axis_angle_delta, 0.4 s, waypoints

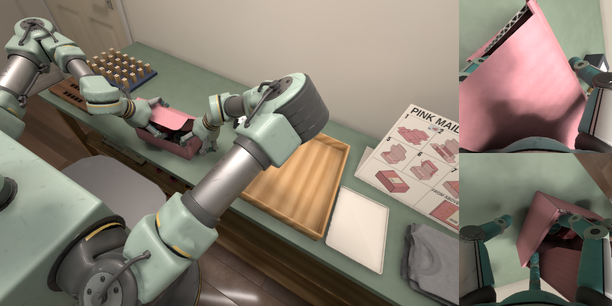R 474 -22 65, 3 43 -90, 5 90 43, 87, tips 0 -50 146, 44 25 146, -47 25 146. L 444 130 107, 60 -3 -80, 80 -5 60, 115, tips 0 66 146, 62 -36 144, -51 -30 147. Base. Camera 75 -343 680, 54 25 -80, 50 -86 7

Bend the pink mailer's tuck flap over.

right position: -0.1 -0.5 -0.6; rotation: -0.54 0.70 -0.47 2.2; gripper: 6.9; thumb: 0.0 0.0 0.0; index: 0.0 0.0 0.0; middle: 0.5 -2.4 -0.3
left position: 0.9 0.0 2.1; rotation: 0.06 0.93 0.35 6.5; gripper: 6.4; thumb: 0.0 -2.6 0.0; index: -3.0 1.7 0.3; middle: 2.4 1.3 -0.2
base: 0.0 0.0 0.0
